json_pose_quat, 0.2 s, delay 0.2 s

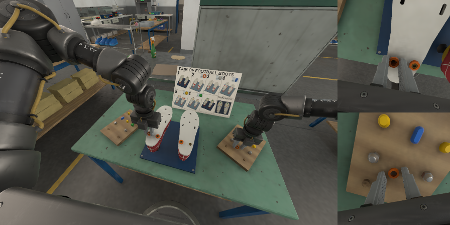R 492 -309 34, 0 0 -100, -10 -99 0, 29. L 412 150 168, 0 0 -100, -11 -99 0, 18. Base. Camera 131 13 593, 70 12 -71, 16 -99 0
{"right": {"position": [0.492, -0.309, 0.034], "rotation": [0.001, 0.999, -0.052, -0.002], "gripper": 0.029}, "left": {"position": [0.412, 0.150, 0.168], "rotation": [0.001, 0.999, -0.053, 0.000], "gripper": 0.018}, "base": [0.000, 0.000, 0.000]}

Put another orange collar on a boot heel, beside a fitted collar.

{"right": {"position": [0.492, -0.309, 0.030]}, "left": {"position": [0.412, 0.150, 0.163], "rotation": [0.001, 0.999, -0.052, 0.001], "gripper": 0.000}}
